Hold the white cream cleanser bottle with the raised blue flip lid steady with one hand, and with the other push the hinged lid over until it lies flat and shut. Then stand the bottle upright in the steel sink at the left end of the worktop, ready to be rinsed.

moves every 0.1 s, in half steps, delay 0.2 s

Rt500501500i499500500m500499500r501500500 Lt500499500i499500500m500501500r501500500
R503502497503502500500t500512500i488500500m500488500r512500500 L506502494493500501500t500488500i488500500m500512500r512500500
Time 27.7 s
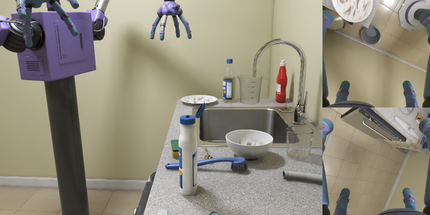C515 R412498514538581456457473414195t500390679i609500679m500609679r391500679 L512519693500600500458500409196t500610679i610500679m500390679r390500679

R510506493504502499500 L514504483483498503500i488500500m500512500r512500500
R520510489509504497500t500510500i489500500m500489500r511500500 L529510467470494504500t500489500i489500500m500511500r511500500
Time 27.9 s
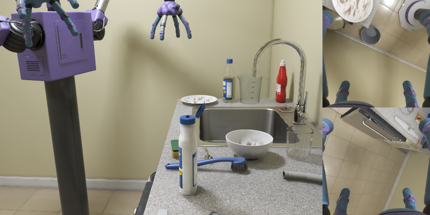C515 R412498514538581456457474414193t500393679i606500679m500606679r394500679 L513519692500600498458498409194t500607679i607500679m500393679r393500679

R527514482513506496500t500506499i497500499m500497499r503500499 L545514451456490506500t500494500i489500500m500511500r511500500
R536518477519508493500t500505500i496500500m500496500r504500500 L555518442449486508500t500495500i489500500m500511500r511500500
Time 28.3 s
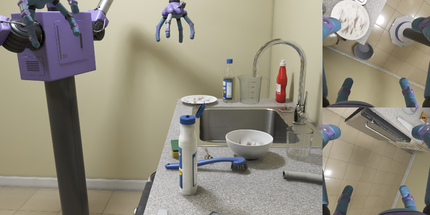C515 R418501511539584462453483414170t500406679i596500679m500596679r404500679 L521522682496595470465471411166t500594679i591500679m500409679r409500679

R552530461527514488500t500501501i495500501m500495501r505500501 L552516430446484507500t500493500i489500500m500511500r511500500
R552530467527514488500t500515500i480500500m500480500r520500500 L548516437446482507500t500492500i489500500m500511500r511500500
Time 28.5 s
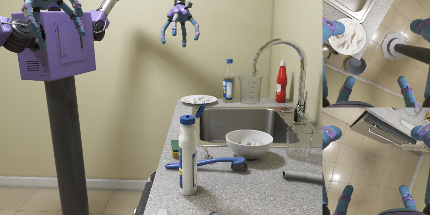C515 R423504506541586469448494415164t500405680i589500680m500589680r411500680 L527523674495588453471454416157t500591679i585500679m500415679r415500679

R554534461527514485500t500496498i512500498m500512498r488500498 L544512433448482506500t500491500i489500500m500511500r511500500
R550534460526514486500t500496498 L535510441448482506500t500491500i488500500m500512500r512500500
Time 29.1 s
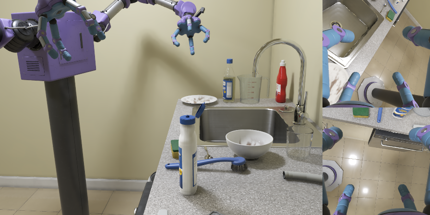C515 R439515496549586488437526427165t500407679i592500679m500592679r408500679 L539526655503550413491414450120t500575679i565500679m500436679r435500679

R550538460526516484500 L516510482453468506500t500488500i495500500m500505500r505500500
R547536463524516485500 L512510489457466508500t500488500i494500500m500506500r506500500
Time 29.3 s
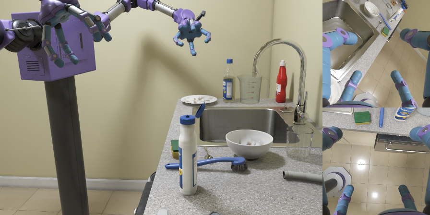C515 R445519491554584495435538434165t500407679i592500679m500592679r408500679 L542526651512535407497407464107t500569679i558500679m500442679r442500679

R545540463524516485500 L509510489460464511500t500488500
R540538464524514485500 L506508489464464512500t500497499i492500498m500508498r508500498
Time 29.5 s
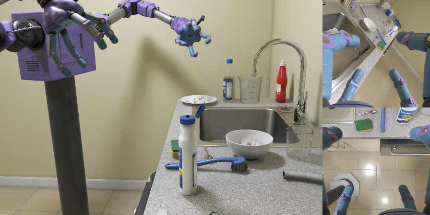C515 R450523488558581500434547442165t500407679i592500679m500592679r408500679 L543527650522521405503402479097t500561679i555500679m500445679r445500679

R535532470521512488500 L504508493470468512500t500487496i479500494m500521494r521500494
R533530471519512488500 L503506492474472511500t500496499i495500499m500505499r505500499
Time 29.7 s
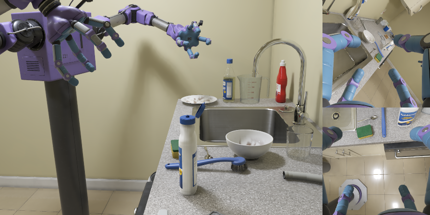C515 R455528483563577505434558452165t500407679i592500679m500592679r408500679 L545528649536508407511401496086t500556679i550500678m500450678r450500678

R534532472519512488500 L502504487479472512500t500500501i505500502m500495502r495500502
R530532474519512488500 L500500486480474514500t500503502i512500503m500488503r488500503
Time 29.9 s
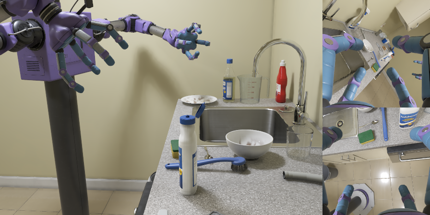C515 R458531481566575507434562457165t500407679i592500679m500592679r408500679 L546528649543503410514401504070t500549677i540500676m500460676r460500676

R530532474519512488500 L503498486481476515500
R532534472519514488500 L506496483484478518500
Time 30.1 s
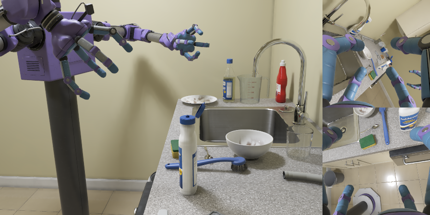C515 R461534478570571510436568465165t500407679i592500679m500592679r408500679 L546528648552499414518402512082t500553679i549500679m500451679r451500679

R533536474520514489500 L505496482487480518500
R532538472521514488500 L507496479488482520500
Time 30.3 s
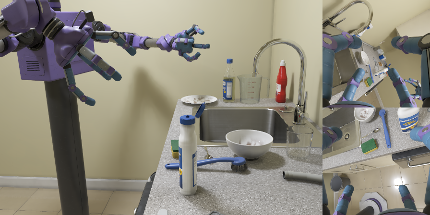C515 R465537476573567511437573473165t500407679i592500679m500592679r408500679 L547527646559497419523405520084t500552679i551500679m500449679r449500679

R532540472522514485500 L512494478491482520500
R529542472522516485500 L512494475494484523500
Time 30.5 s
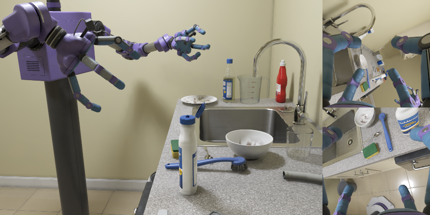C515 R469541473576563513439577482165t500407679i592500679m500592679r408500679 L548527644564498423528408526085t500552679i552500679m500448679r448500679

R530542471524516485500 L513496471497486525500
R530544471524518485500 L518498469500488525500
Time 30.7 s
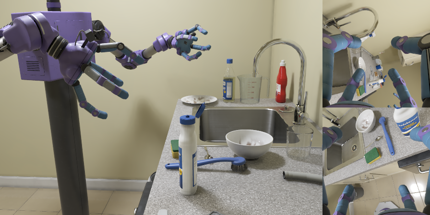C515 R472545470580558514443582492165t500407679i592500679m500592679r408500679 L549527642568502427534411530085t500552679i552500679m500448679r448500679

R529546472523518483500 L519498465502492526500
R526544475523518483500 L519500459505496528500
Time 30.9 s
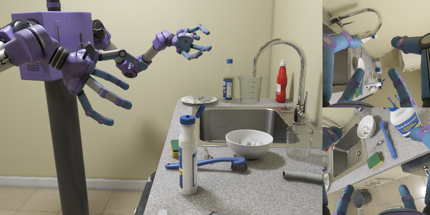C515 R475550467584552514447585504165t500407679i592500679m500592679r408500679 L551527639571508430541415532085t500552679i552500679m500448679r448500679

R526544475524520482500 L519502451507498530500
R523544475524520482500 L522502445511500531500
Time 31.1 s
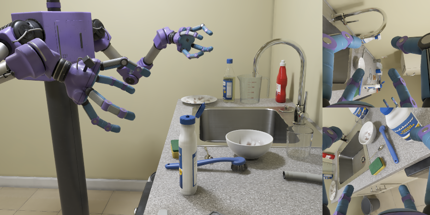C515 R478554464588546513452587514165t500407679i592500679m500592679r408500679 L553527634570516431549419532085t500552679i552500679m500448679r448500679

R519544476524520482500 L522500440514504531500
R519544476524520482500 L524500433518506533500
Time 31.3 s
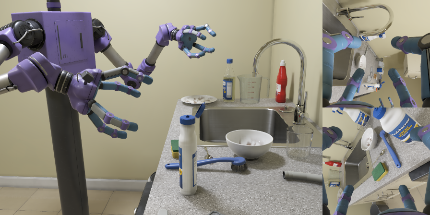C515 R481559462591539510460588526165t500407679i592500679m500592679r408500679 L555527629568525431558424529085t500552679i552500679m500448679r448500679

R517542478522520482500 L524498424521508536500
R516542479522520482500 L524494416525510537500
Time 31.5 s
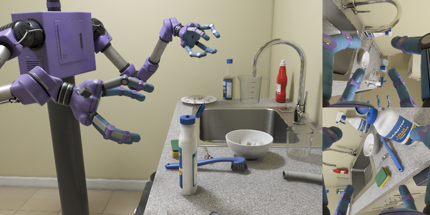C515 R483563459594532507467587536165t500407679i592500679m500592679r408500679 L558528621562537431567430524085t500552679i552500679m500448679r448500679

R513542482523522483500 L523494411528510540500
R512538483523522483500 L520492408530508540500
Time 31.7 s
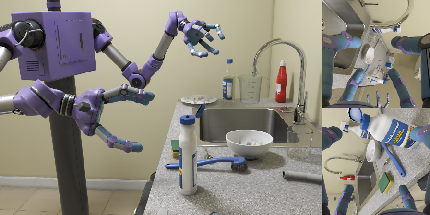C515 R485568456597526503476586545165t500407679i592500679m500592679r408500679 L560528612554550432577438515085t500552679i552500679m500448679r448500679

R510536485522520485500 L513492413529504539500
R510536485520518486500 L507494418529502536500
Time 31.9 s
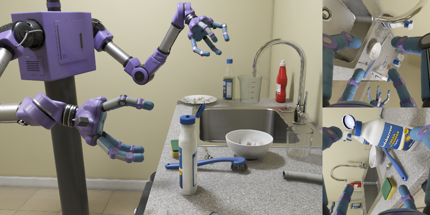C515 R486571454598520497485582554165t500407679i592500679m500592679r408500679 L562528603542564436586450506085t500552679i552500679m500448679r448500679

R510532487517518486500 L500496425526500533500
R510532487516518488500 L494496433526498530500
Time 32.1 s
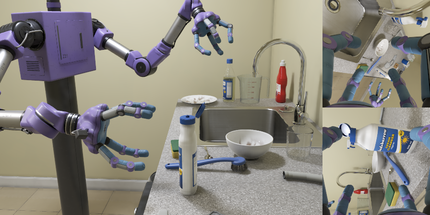C515 R487575453598516492493578562165t500407679i592500679m500592679r408500679 L562528594532576443592462501085t500552679i552500679m500448679r448500679

R507528490516516490500 L491496450522498523500
R504520493513512493500 L492498469515500516500
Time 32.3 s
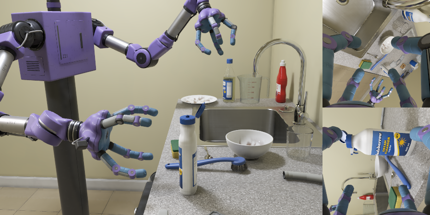C515 R489579451598512486500575566165t500407679i592500679m500592679r408500679 L561527586522584451596473497085t500552679i552500679m500448679r448500679

R503510497507506496500 L496500484508500509500
R501504499
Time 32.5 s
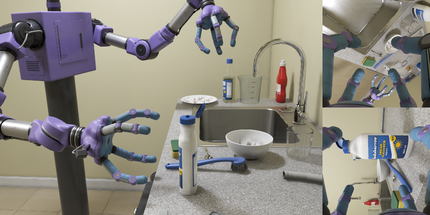C515 R489581450598509482506571571165t500407679i592500679m500592679r408500679 L559527582516589457598480495085t500552679i552500679m500448679r448500679

L500500500
hold
